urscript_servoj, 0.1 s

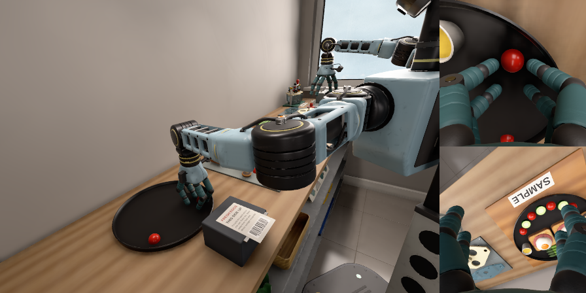R joints 117 31 -106 65 -69 99 122, 564 -215 219, 0 0 -100, 0 100 0, 112, tips 19 -66 131, 19 66 131, -19 66 131, -19 -66 131. L joints 88 119 -95 105 -91 83 -158, 252 588 21, 1 0 -100, -81 -59 0, 31, tips 19 24 131, 19 -24 131, -19 -22 131, -19 22 131. Torso joints 650. Base. Camera -271 673 418, 87 -30 -39, -35 -93 -8
servoj([2.0430, 0.5413, -1.8465, 1.1329, -1.1986, 1.7222, 2.1357]) # right
rq_move(0) # right
set_thumb([0.019, -0.066, 0.131]) # right
set_index([0.019, 0.066, 0.131]) # right
set_middle([-0.019, 0.066, 0.131]) # right
set_ring([-0.019, -0.066, 0.131]) # right
servoj([1.5431, 2.0763, -1.6640, 1.8403, -1.5857, 1.4468, -2.7515]) # left
rq_move(183) # left
set_thumb([0.019, 0.024, 0.131]) # left
set_index([0.019, -0.024, 0.131]) # left
set_middle([-0.019, -0.022, 0.131]) # left
set_ring([-0.019, 0.022, 0.131]) # left
set_torso([0.650])
set_base([0.000, 0.000, 0.0000])

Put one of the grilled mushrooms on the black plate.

servoj([1.5443, 2.0838, -1.6053, 1.8654, -1.5716, 1.5052, -2.7211]) # left
set_thumb([0.019, 0.023, 0.130]) # left
set_middle([-0.019, -0.024, 0.131]) # left
set_ring([-0.019, 0.024, 0.131]) # left
set_base([0.000, 0.000, 0.0001])
